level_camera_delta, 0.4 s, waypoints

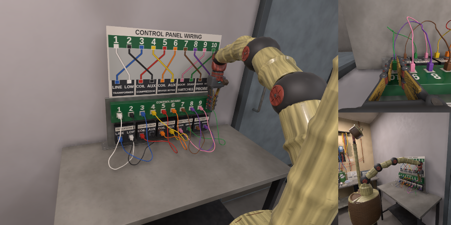R 280 397 1047, 0 100 -1, -91 0 -41, 13. Base. Camera 612, 3 40 92, 100 -8 0

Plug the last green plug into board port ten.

R497499506501500501487 B500500500
